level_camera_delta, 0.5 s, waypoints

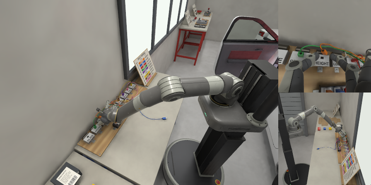R -298 847 699, -58 64 51, 43 -28 86, 33, tips 0 -29 176, 30 124 157, 0 27 178, -30 125 157. Base. Camera 951, 0 65 76, 100 1 0

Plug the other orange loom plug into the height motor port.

R485518514501500499501t500500500i500500500m500500500r500500499
